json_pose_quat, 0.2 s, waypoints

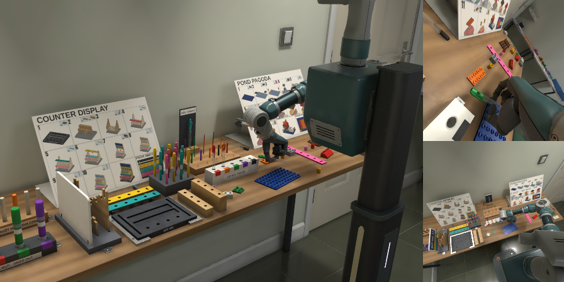R 426 -141 35, -20 -1 -98, 12 -99 -1, 0, tips 18 36 106, 20 55 108, 7 45 63, -10 42 56, -22 41 51. Base. Camera -707 1146 785, 71 -60 -37, -64 -77 4
{"arm": {"position": [0.426, -0.141, 0.035], "rotation": [0.001, 0.993, 0.061, -0.098], "gripper": 0.000, "thumb": [0.018, 0.036, 0.106], "index": [0.020, 0.055, 0.108], "middle": [0.007, 0.045, 0.063], "ring": [-0.010, 0.042, 0.056], "little": [-0.022, 0.041, 0.051]}, "base": [0.000, 0.000, 0.000]}

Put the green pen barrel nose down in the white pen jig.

{"arm": {"position": [0.425, -0.141, 0.036], "rotation": [0.004, 0.993, 0.066, -0.102], "thumb": [0.019, 0.043, 0.103], "index": [0.021, 0.047, 0.104], "middle": [0.007, 0.044, 0.063], "ring": [-0.011, 0.042, 0.056], "little": [-0.021, 0.041, 0.052]}}
